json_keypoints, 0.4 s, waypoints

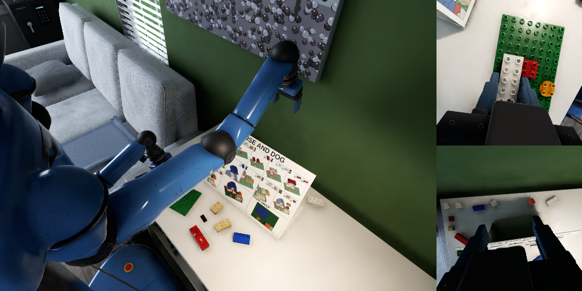R 785 -139 423, 34 4 -94, 11 -99 0, 73. L 418 106 51, 14 -40 -90, -95 -33 0, 35. Base. Camera 126 -548 978, 45 53 -72, 76 -65 0
{"right": {"points": [743.9, -143.8, 536.2, 779.5, -92.4, 423.6, 789.8, -185.3, 423.3]}, "left": {"points": [400.9, 153.8, 159.8, 392.0, 96.6, 51.2, 443.6, 114.4, 51.3]}, "base": [0.0, 0.0, 0.000]}

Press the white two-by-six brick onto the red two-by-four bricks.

{"right": {"points": [744.3, -143.9, 537.0, 779.9, -92.5, 424.4, 790.1, -185.4, 424.1]}, "left": {"points": [401.0, 153.4, 165.5, 389.6, 95.3, 56.8, 446.6, 115.4, 56.9]}, "base": [-0.3, -0.1, 0.000]}
